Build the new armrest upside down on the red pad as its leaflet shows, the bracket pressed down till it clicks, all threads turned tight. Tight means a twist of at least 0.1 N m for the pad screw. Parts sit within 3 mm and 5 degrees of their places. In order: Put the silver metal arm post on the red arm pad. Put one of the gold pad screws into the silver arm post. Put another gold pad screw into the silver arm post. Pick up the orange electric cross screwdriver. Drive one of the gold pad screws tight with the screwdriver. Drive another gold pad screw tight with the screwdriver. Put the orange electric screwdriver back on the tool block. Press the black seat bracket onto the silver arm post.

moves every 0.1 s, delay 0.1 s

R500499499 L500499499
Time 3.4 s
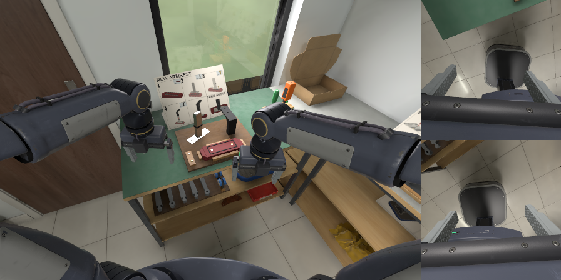C546 R532624328500600500600500494110e573540266 L453617341500600500600500494110e424541270

B502498503
B508492510
B517485521
B527477532
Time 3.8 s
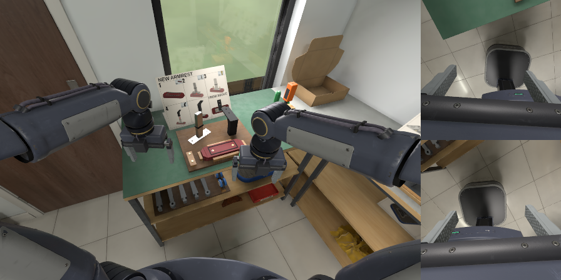C545 R532624328500600500600500494110e573540265 L453617341500600500600500494110e424541271

B535471541
B542465549
B547461556
B551459561
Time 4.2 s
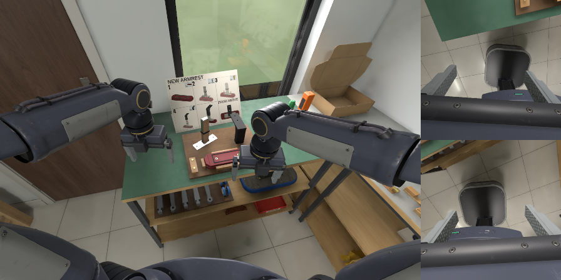C545 R532624328500600500600500494110e571540263 L453617341500600500600500494110e423541270

B553458563
B555456565
B552457562
B549459559
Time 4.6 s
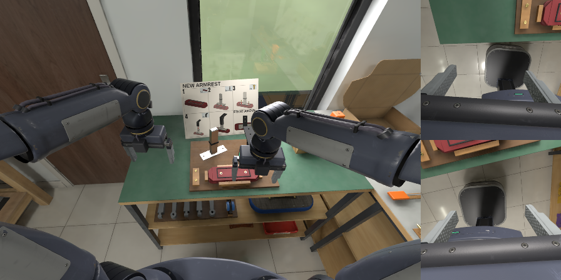C546 R532624328500600500600500494110e570540262 L453617341500600500600500494110e422541270

B544463553
B539468546
B533473539
B524480529
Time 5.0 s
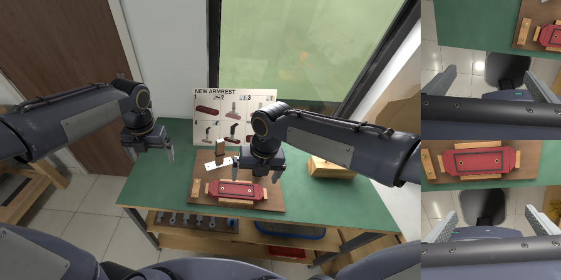C546 R532624328500600500600500494110e571540263 L453617341500600500600500494110e423540269

B514487518
hold
hold
hold
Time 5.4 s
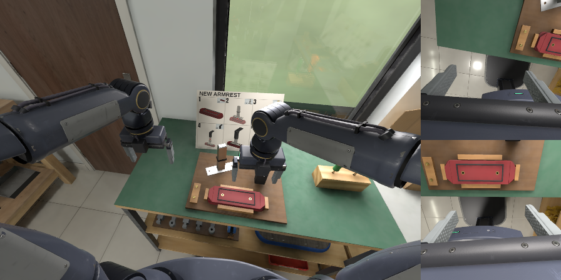C546 R532624327500600500600500494110e572540265 L453617340500600500600500494110e424540269

hold
hold
hold
hold
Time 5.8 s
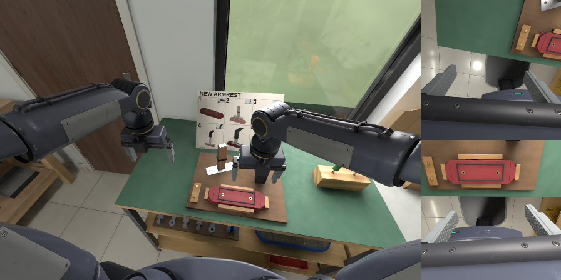C546 R532624328500600500600500494110e573540266 L453617341500600500600500494110e424541270

R510498497 L508501504500499500460
R523495495 L517502510500497500500
R539493493 L529504517500495500500
R549491492 L537505522501494500500
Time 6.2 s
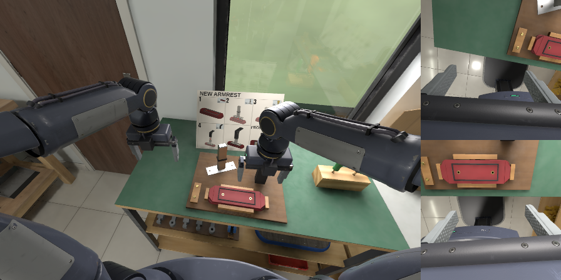C546 R538623327500600500600500494110e574540263 L458618344500600500600500497107e426541273

R555490491 L542506526501494500500
R556489490 L543506526500493500500
R557489489 L544507527500493500500
R557489490 L545507528501493499500
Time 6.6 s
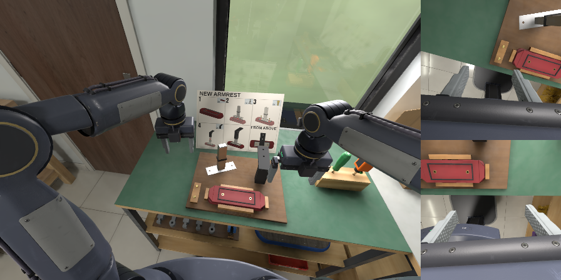C546 R560619323499600500600501494110e579540251 L475620355500600499600500506070e434543288

R556489490 L543507527501493499500
R556489490 L543508527501493500500
R556489490 L543510527501493500500
R552490491 L542513526501493499500
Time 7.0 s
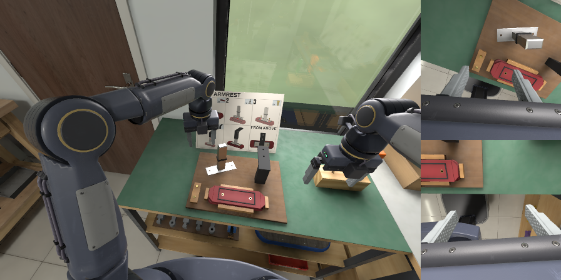C546 R584615319499600500600501494110e579541243 L493624367499600500599501516070e447548302

R541492492 L538518524500494499500
R530494494 L535522522500494500500
R515496497 L525522516501495500500
R505498498 L515517510501496499500
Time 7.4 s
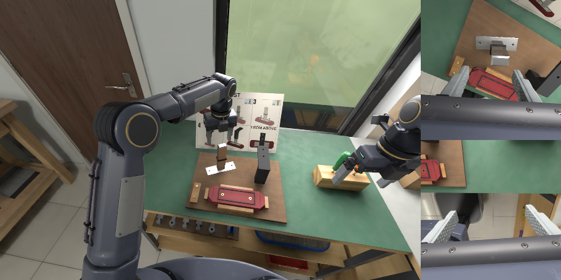C546 R600612317499600500600501494110e578541242 L508632376499600499597501525070e461558314

L505509504
L500503501
hold
hold
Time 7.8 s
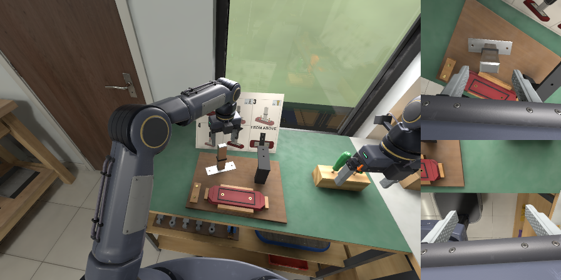C546 R600612317500600500600500494110e578541242 L511635378500600500596500528070e465562316

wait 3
R498498499
R497498499 L498499498
hold
hold
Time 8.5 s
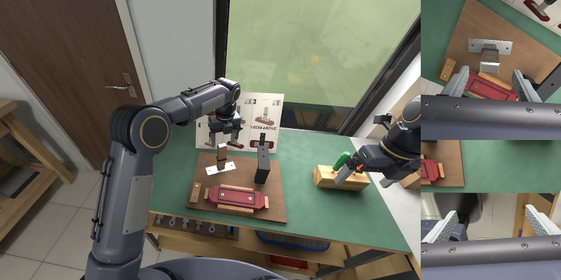C546 R600612317500600500600500494110e578541242 L511636378500600500596500527070e464561316

hold
L499508500
L498519500
L498531500
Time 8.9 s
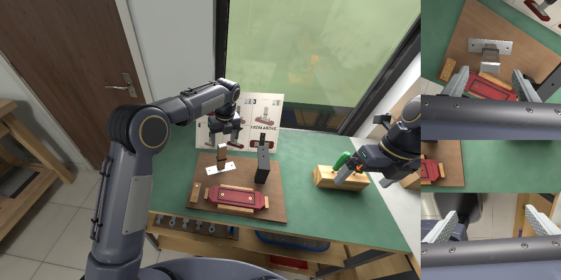C546 R600612317500600500600500494110e578541242 L511637378500600500596500527070e464562317

L498537499
L499535499500499500500
L499525499
L499514499
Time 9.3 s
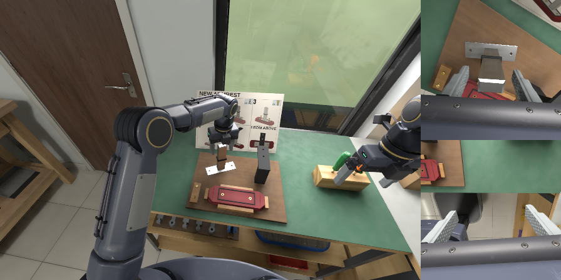C546 R600612317500600500600500494110e578541242 L510651378500600500596500528070e465565320

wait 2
L499499499500500500460
L499499499500500500460
L499499499500500500460
hold
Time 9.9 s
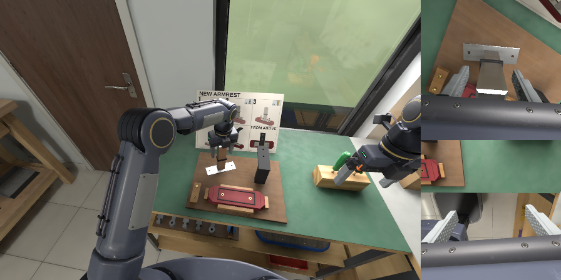C546 R600612317500600500600500494110e578541242 L510654378500600500596500528070e466566320

hold
L499499499500500500460
L499499499500500500460
L499499499500500500490
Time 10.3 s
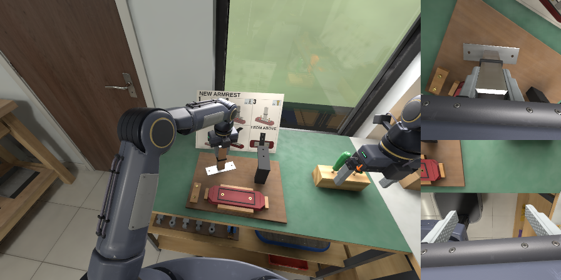C546 R600612317500600500600500494110e578541242 L510654378500600500596500528035e466566320

L499499499500500500490
L499499499500500500490
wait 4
L499490499
L500481499
L501470496501501500500
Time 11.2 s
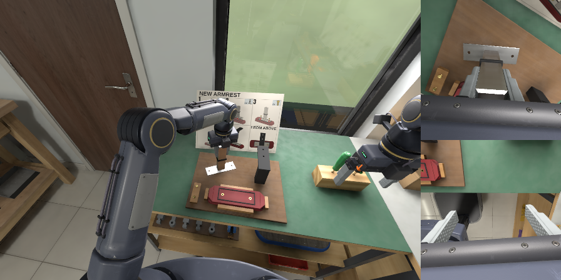C546 R600612317500600500600500494110e578541242 L510654378500600499596500528035e466566320

L502467490501502500500
L506472481500506499500
L510483472500510500500
L513492462500514500500
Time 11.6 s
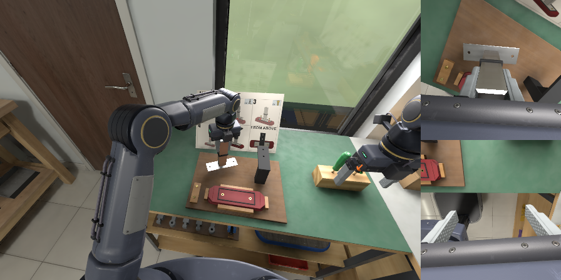C546 R600611317500600500600500494110e578541242 L512642374500600500597500525035e464561316

L516496455500516500500
L516499451500517500500
L517500450500518500500
L516501454500515500500
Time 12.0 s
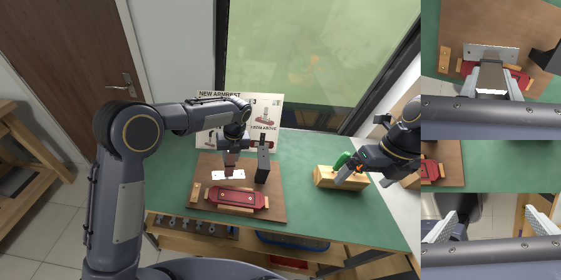C546 R600612317500600500600500494110e578541242 L518641357500600500600500503035e464554308

L514503459499512500500e500494491
L509505471499507500500
L505507484
R499499499 L502505493
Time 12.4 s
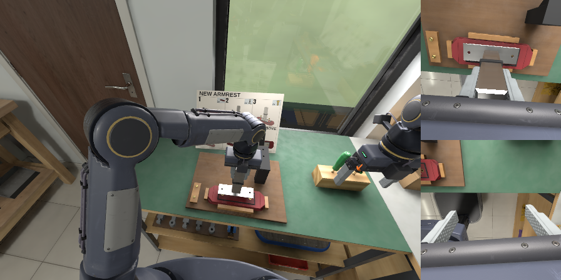C546 R600611317500600500600500494110e578541242 L524643341500600500599500485035e464551304

L500503497
hold
hold
hold
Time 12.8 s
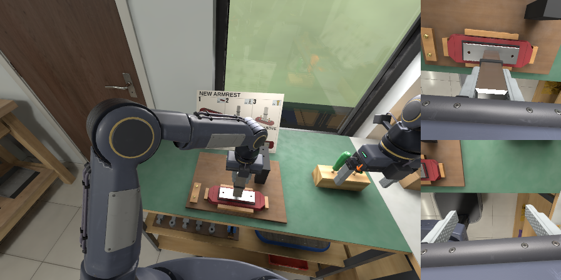C546 R600611317500600500600500494110e578541242 L525645340500600500599500485035e465551304

L498499500
L497501499500501500500
L497504499
L498505499
L499504499
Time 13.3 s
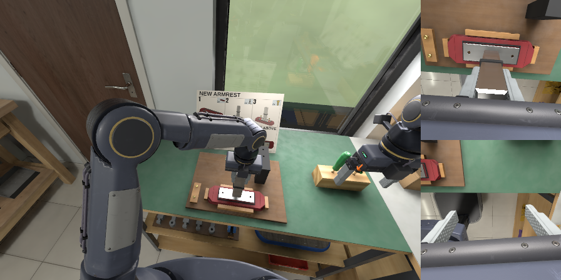C546 R600611317500600500600500494110e578541242 L525646340500600500599500484035e464551304

L499504499
L499498499500500500500
L498498499500500499500
hold
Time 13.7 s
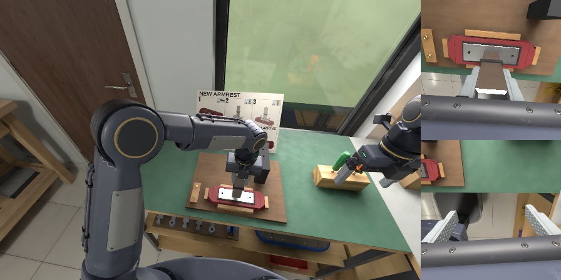C546 R600612317500600500600500494110e578541242 L525647340498600500599502484035e465552305

hold
hold
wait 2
L499497500
L499496499
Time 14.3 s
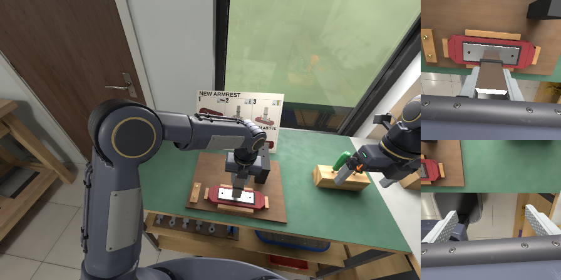C546 R600611317500600500600500494110e578541242 L524647340499600500599501484035e465551304

L500495499
hold
L501499499
L500503499
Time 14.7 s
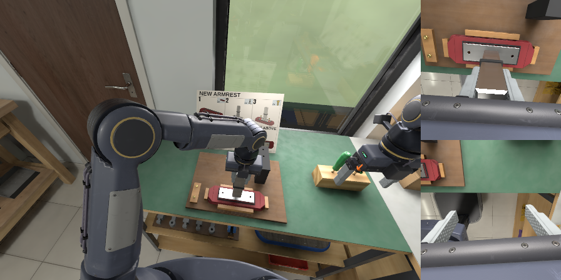C546 R600611317500600500600500494110e578541242 L525646340500600500599500484035e465551304

L499504499
L499498499
hold
hold
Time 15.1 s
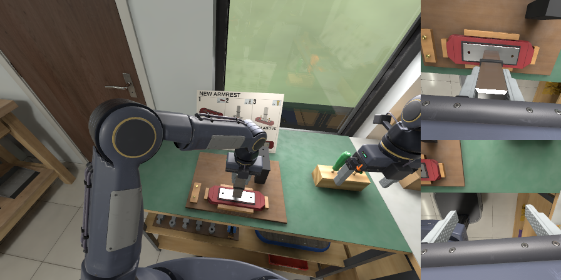C546 R600611317500600500600500494110e578541242 L525647340500600500599500484035e465551304

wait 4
L498497499
L498496499
hold
hold
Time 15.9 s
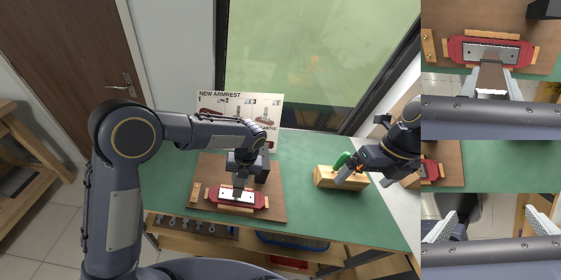C546 R600611317500600500600500494110e578541242 L525646340500600500599500484035e465551304

L498499499
L498502499
L498504499
L499504499
L499498499
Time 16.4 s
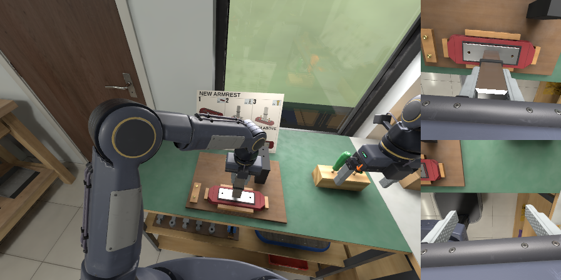C546 R600611317500600500600500494110e578541242 L525647340499600500599501484035e465552304

hold
hold
hold
hold
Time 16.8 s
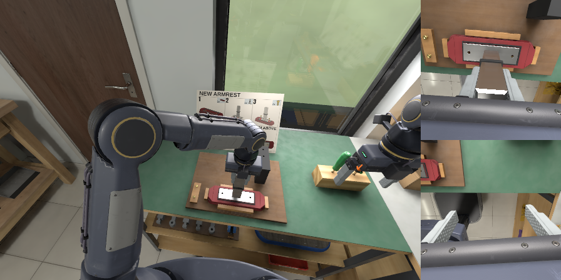C546 R600611317500600500600500494110e578541242 L524647340499600500599501484035e465551304

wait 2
L499497499
L499496499500500499500
L500496499
hold
L500500499
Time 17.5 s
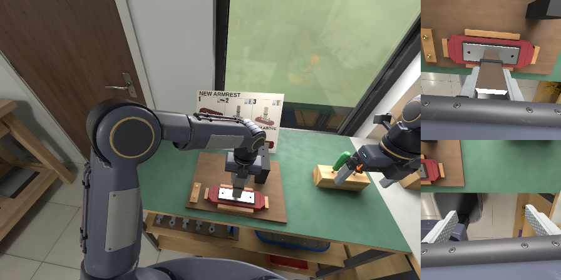C546 R600611317500600500600500494110e578541242 L525646339500600500599500484035e464551304

L500502499
L499504499
L499505499
L499498499
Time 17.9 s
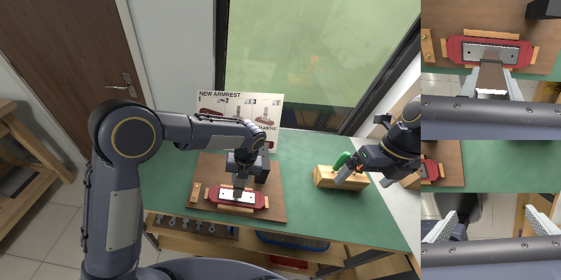C546 R600611317500600500600500494110e578541242 L525647340501600500599499484035e465551305

hold
hold
hold
hold
